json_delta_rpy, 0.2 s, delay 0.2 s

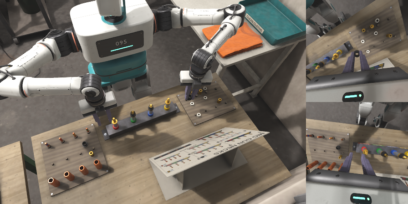R 378 -164 147, 0 1 -100, 0 100 1, 35. L 386 244 128, 0 0 -100, 32 95 0, 19. Base. Camera 831 -149 991, -47 22 -85, 37 93 3

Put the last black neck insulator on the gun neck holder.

{"right": {"position": {"x": 3.3, "y": -40.7, "z": -18.4}}, "left": {"position": {"x": -8.8, "y": -31.3, "z": 16.6}, "grip": 0.00}}
